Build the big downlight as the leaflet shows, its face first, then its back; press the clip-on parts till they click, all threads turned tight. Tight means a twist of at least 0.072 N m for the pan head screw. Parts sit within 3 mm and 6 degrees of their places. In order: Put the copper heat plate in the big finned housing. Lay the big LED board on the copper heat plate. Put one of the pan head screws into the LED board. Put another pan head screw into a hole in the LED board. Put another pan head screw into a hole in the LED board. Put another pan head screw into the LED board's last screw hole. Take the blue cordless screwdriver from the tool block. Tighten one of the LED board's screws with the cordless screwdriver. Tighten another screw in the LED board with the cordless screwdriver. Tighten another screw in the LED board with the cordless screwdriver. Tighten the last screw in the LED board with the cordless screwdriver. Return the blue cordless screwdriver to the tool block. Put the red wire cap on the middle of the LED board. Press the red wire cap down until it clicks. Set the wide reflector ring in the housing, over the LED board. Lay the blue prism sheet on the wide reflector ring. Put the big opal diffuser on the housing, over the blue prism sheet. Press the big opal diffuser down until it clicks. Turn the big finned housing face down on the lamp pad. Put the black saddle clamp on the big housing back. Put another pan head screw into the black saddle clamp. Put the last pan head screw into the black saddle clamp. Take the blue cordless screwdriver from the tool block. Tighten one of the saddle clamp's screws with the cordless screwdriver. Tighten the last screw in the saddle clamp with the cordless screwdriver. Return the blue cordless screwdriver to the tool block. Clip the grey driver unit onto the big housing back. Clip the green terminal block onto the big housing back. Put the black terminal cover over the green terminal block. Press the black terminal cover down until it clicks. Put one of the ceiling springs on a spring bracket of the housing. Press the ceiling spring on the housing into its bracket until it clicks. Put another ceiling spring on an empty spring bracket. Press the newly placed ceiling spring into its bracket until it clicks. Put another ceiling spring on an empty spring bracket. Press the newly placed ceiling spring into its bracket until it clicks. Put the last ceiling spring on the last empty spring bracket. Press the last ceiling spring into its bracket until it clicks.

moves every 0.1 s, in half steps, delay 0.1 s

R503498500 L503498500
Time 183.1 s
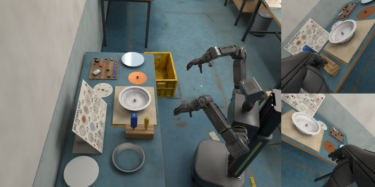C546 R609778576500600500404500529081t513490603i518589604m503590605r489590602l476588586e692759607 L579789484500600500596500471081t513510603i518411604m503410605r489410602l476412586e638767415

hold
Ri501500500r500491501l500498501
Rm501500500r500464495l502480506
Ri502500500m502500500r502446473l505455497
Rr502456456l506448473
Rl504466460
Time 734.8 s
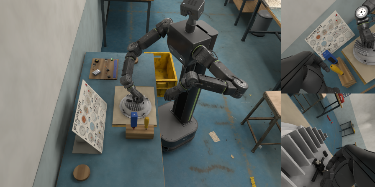C546 R508832540496592460598495479000t515530590i515547592m505537559r492535553l482533548e500778631 L556767495500600500599500511025t513487605i513435605m505464563r492466555l482467550e652739497

R503494503
hold
hold
R500498503
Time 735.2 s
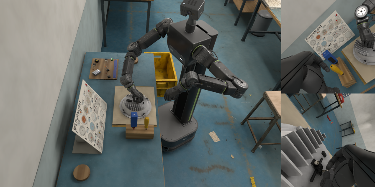C546 R509831540496592460598495479000t515530590i515547592m505537559r492535553l482533548e500778631 L556767495500600500599500511025t513487605i513435605m505464563r492466555l482467550e652739497

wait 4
R500500503
R500502503
hold
R503502503
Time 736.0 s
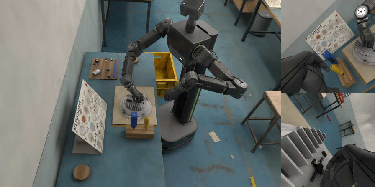C546 R508832540496592460598495479000t515530590i515547592m505537559r492535553l482533548e500778631 L556767495500600500599500511025t513487605i513435605m505464563r492466555l482467550e652739497

R503502503
R503502503
R500502503
R500502503
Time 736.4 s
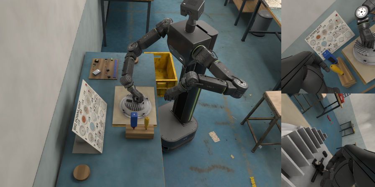C546 R509832540496592460598495479000t515530590i515547592m505537559r492535553l482533548e500778631 L556767495500600500599500511025t513487605i513435605m505464563r492466555l482467550e652739497

R500502503
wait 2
R501500504
hold
R500500503
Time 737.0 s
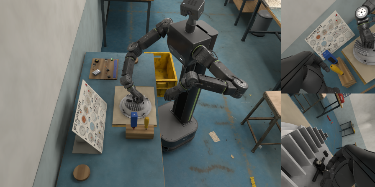C546 R509833540496592460598495479000t515530590i515547592m505537559r492535553l482533548e501778631 L556767495500600500599500511025t513487605i513435605m505464563r492466555l482467550e652739497

Rt500501500
Ri500499500
Rt500499500i500501500
Rt500498500i500502500
Rt500497500i500503500
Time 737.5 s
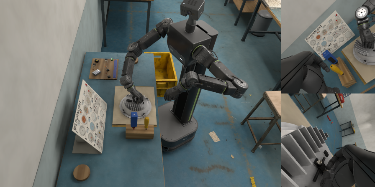C546 R508833540496592460598495479000t515529590i515547592m505537559r492535553l482533548e501778630 L556767495500600500599500511025t513487605i513435605m505464563r492466555l482467550e652739497

Rt500496500i499505500m500500501r500500501l500500501
Rt500498500m500500502r500500502
hold
Rl500500501
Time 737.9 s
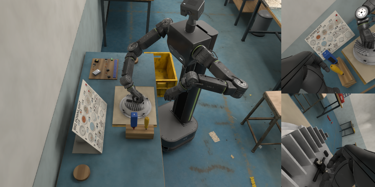C546 R508833540496592460598495479006t515526590i515552592m505537561r492534554l482533549e501778630 L556767495500600500599500511025t513487605i513435605m505464563r492466555l482467550e652739497

Rm500500501r500499501l500500501
hold
R503496503m500500501l500500501
R503494503
R500490503
R500486503
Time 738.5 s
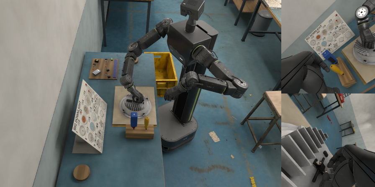C546 R509832540496592460598495479006t515526590i515553592m505537562r492534555l482533550e500778631 L556767495500600500599500511025t513487605i513435605m505464563r492466555l482467550e652739497

R500482503506504497500
R501482501513506496500
R501482501518506496500
R500482500521504496500
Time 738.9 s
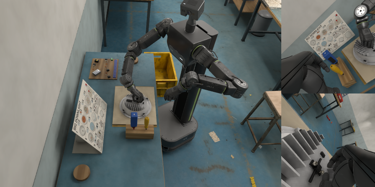C546 R508830540497594465597494476006t515526590i515553592m505537562r492534555l482533550e500776629 L556767495500600500599500511025t513487605i513435605m505464563r492466555l482467550e652739497

R501484501518500496500
R500488503514500497500
hold
R500496503506500500500
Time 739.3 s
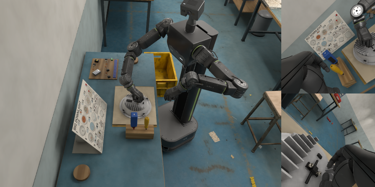C546 R509828540499597474597495475006t515526590i515553592m505537562r492534555l482533550e500774626 L556767495500600500599500511025t513487605i513435605m505464563r492466555l482467550e652739497

hold
hold
hold
R500502497500500494500t500502500i501497500
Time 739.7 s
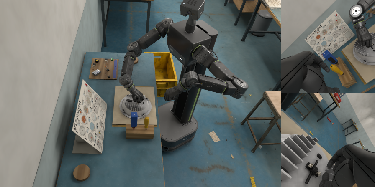C546 R508828540499597476597495475006t515526590i515553592m505537562r492534555l482533550e500773625 L556767495500600500599500511025t513487605i513435605m505464563r492466555l482467550e652739497

R499506490500498492500t500505500i501494500
R497512483503498489500t500504500e523494455
R497514483503498489500t500503500i500494499e524490450
R499514487t500503500i500494499e520490460
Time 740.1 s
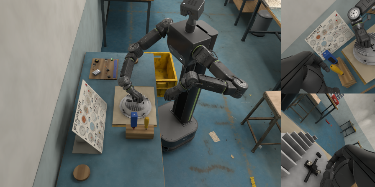C546 R508829537505597477597489476000t515530590i516547592m505537562r492534555l482533550e503773619 L556767495500600500599500511025t513487605i513435605m505464563r492466555l482467550e652739497

R499514493e514494475
R500514500499500499500t500503500e508498486
R500514503t500504500
R500510503t500504500i500499500
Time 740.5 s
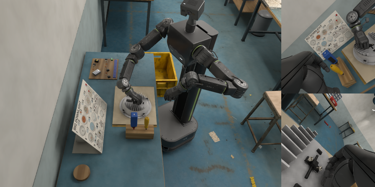C546 R508832536507597477596487476000t515533591i516543592m505537562r492534555l482533550e505772616 L556767495500600500599500511025t513487605i513435605m505464563r492466555l482467550e652739497

R501510504t500500499i500499499
Rt500501498i500497498m500500499r499500499l500500499
R503502506i501497498m500500498r499500498l500500498
R501500507m500500498
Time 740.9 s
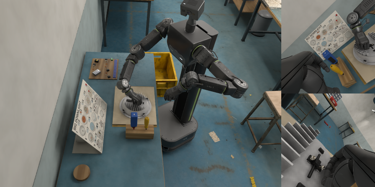C546 R508833536507597477596487477000t514533590i516543591m505537561r491533554l482533549e505773616 L556767495500600500599500511025t513487605i513435605m505464563r492466555l482467550e652739497

R503500508r500501498
Rm500500499
R503500508
R501498507l501500499
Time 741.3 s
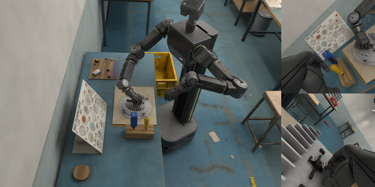C546 R508834537507597477596487477000t514533590i517542591m505537560r492534553l482533548e505773617 L556767495500600500599500511025t513487605i513435605m505464563r492466555l482467550e652739497

R501498507
R501498507
hold
R500498506
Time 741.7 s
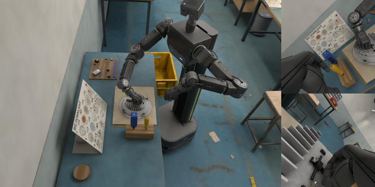C546 R508834538507597477596488477000t514533590i517542591m505537559r492534553l482533547e504773618 L556767495500600500599500511025t513487605i513435605m505464563r492466555l482467550e652739497

hold
hold
R501498501
R501496499
R501494496
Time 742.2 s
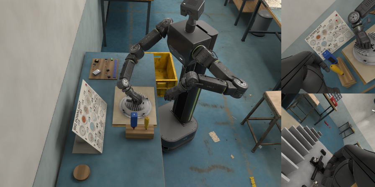C546 R508834538507597477596487477000t514533590i517542591m505537559r492534553l482533547e504773618 L556767495500600500599500511025t513487605i513435605m505464563r492466555l482467550e652739497

R500488497
R500484500
R501480504
R501480507
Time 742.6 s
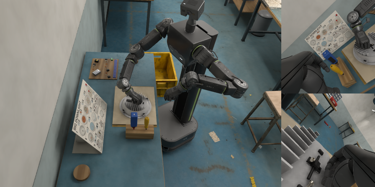C546 R508831537507597477596488476000t514533590i517542591m505537559r492534553l482533547e504772618 L556767495500600500599500511025t513487605i513435605m505464563r492466555l482467550e652739497

R503480508
R503482508
R501488507
hold
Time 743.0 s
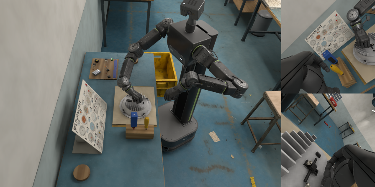C546 R508829538507597477596488476000t514533590i517542591m505537559r492534553l482533547e502772620 L556767495500600500599500511025t513487605i513435605m505464563r492466555l482467550e652739497

hold
hold
R499498507504508499500
R494498511507518496500
R489500517510528493500
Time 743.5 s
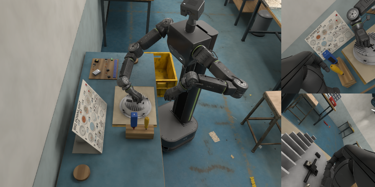C546 R508829538507597478595487473000t514533590i517542591m505537559r492534553l482533547e502772621 L556767495500600500599500511025t513487605i513435605m505464563r492466555l482467550e652739497

R483502523511532491500
R480504525513534493500
R480506525513534493500
R482508524513532493500
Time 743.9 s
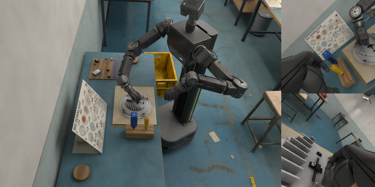C546 R505829542507598484588486454000t514533590i517542591m505537559r492534553l482533547e499773627 L556767495500600500599500511025t513487605i513435605m505464563r492466555l482467550e652739497

R484512521511528491500e490498521
R490512516508524494500e493500516
R494514511507518496500
R499512507
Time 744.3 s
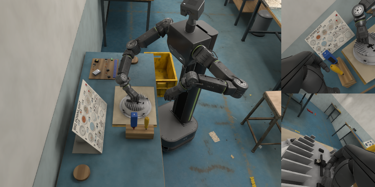C546 R503832545509599489579486440000t514533590i517542591m505537559r492534553l482533547e498773630 L556767495500600500599500511025t513487605i513435605m505464563r492466555l482467550e652739497

R499510504
R500508503500502500500
R500506503
R500504503
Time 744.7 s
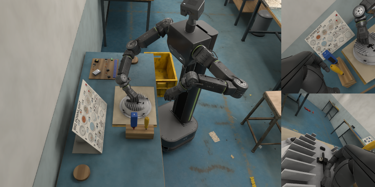C546 R502833545509599489578486439000t514533590i517542591m505537559r492534553l482533547e498774630 L556767495500600500599500511025t513487605i513435605m505464563r492466555l482467550e652739497

hold
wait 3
R501500501
R500500500
R499500499
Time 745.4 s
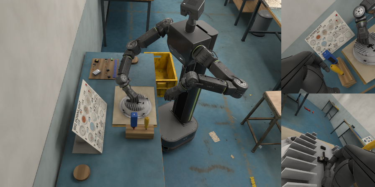C546 R502834545509599489578486438000t514533590i517542591m505537559r492534553l482533547e498774630 L556767495500600500599500511025t513487605i513435605m505464563r492466555l482467550e652739497

R499500499499500501500
R497500497497500503500
R496500499
R496500499496500501500
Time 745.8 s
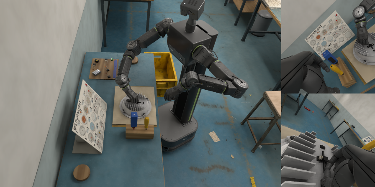C546 R502834544508599489578486439000t514533590i517542591m505537559r492534553l482533547e499774629 L556767495500600500599500511025t513487605i513435605m505464563r492466555l482467550e652739497

R496500499494500503500
R496500499494502503500
R496500499493502504500
R496500499493502504500
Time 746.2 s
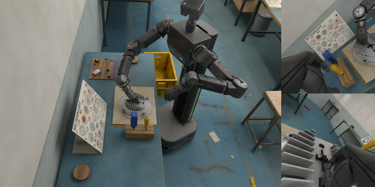C546 R501834543507599486578486439000t514533590i517542591m505537559r492534553l482533547e499774630 L556767495500600500599500511025t513487605i513435605m505464563r492466555l482467550e652739497

R496500499493500504500
R496500499494500506500
R494500497494500506500
R496500499494502506500
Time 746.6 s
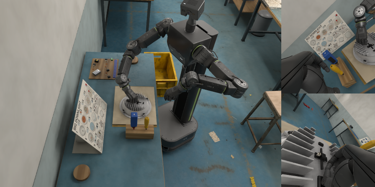C546 R500834543504598482578486439000t514534589i517542591m505537559r492534553l482533547e498775631 L556767495500600500599500511025t513487605i513435605m505464563r492466555l482467550e652739497

R496500499t500501500
hold
hold
R503500503
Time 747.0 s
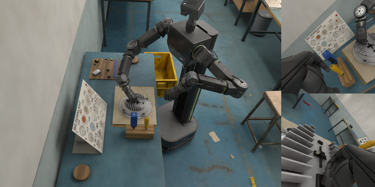C546 R499834542502598481578486438000t514534589i517543591m505537559r492534553l482533547e498775631 L556767495500600500599500511025t513487605i513435605m505464563r492466555l482467550e652739497

R504498504
R504496507501500499500
R503492506503498497500
R501488504503496497500
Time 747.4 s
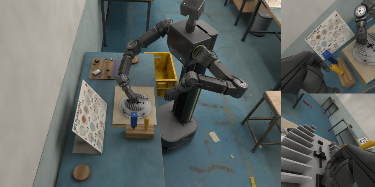C546 R500834542502598481578487438000t514533590i517543591m505537559r492534553l482533547e498775632 L556767495500600500599500511025t513487605i513435605m505464563r492466555l482467550e652739497

R501486499504484501500t501500500i500500499l500500501
R501488496506472506500t500499500i499503500m500500502r500500502
R499492493507462507500t500493501i498510501m500500503r500499502
R497498492507460507500t500492501i498510501m500500502r500499502l500500501
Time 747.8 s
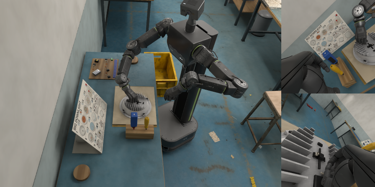C546 R500832542503599484584489446000t514532590i516544591m505537560r492534553l482533548e499773626 L556767495500600500599500511025t513487605i513435605m505464563r492466555l482467550e652739497

R500500494506470506500t500493500m500500501l500500501
R501500499t500497500r500500501l500500501
Rl500500501
hold
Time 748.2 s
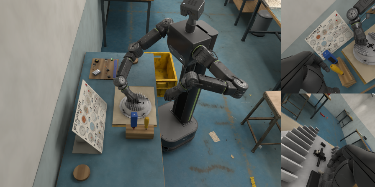C546 R499832541503599487591493460007t514525590i515553592m505537562r492533555l482533549e502771619 L556767495500600500599500511025t513487605i513435605m505464563r492466555l482467550e652739497

hold
hold
hold
R500498503493494501500t500502499i500498499
